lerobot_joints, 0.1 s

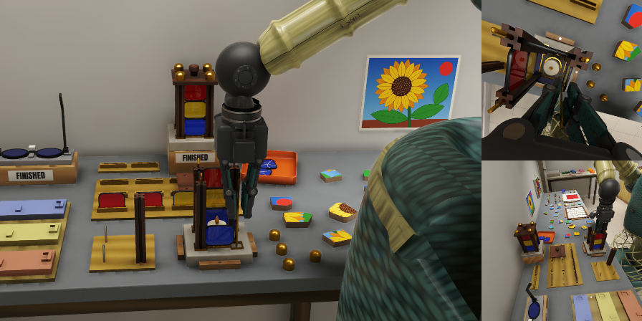R joints 134 3 62 112 129 57 87, 520 195 907, 0 0 -100, -4 -100 0, 14. Torso joints 481. Base. Camera -481 383 1426, 90 -17 -40, -17 -98 3
{"j1.pos": 134.1, "j2.pos": 3.1, "j3.pos": 61.8, "j4.pos": 111.6, "j5.pos": 129.5, "j6.pos": 57.4, "j7.pos": 87.3, "grip.pos": 12, "t1.pos": 481.1, "forward.pos": 0.0, "left.pos": 0.0, "turn_left.pos": 0.0}

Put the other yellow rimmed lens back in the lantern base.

{"j1.pos": 135.1, "j2.pos": 3.9, "j3.pos": 63.1, "j4.pos": 111.0, "j5.pos": 130.7, "j6.pos": 59.3, "j7.pos": 86.5, "grip.pos": 13, "t1.pos": 481.2, "forward.pos": 0.0, "left.pos": 0.0, "turn_left.pos": 0.0}
